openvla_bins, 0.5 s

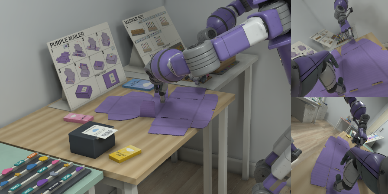R 239 -53 2100, 2 96 29, -48 26 -84, 21, tips 17 22 107, 17 72 107, 6 43 74, -10 40 66. L 72 7 1925, 5 86 51, -7 52 -85, 21, tips 17 -22 107, 17 -72 107, 6 -44 74, -10 -40 66. Base. Camera 1548, -5 -93 -36

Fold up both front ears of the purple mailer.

154 153 147 127 132 135 55 128 128 128 128 128 128 128 128 128 128 128 128 184 152 64 117 120 126 55 128 128 128 128 128 128 128 128 128 128 128 128 128 128 128
